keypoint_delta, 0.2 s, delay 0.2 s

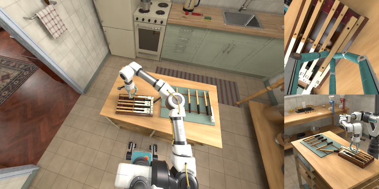R -92 807 421, 5 100 -5, 8 5 100, 6, tips 0 -14 199, 4 6 197, -4 6 197. Base. Camera 909, 0 88 47, 100 0 0

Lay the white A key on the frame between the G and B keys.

R475517500498500494499500510t500522492i482485490m518486490 B500500500
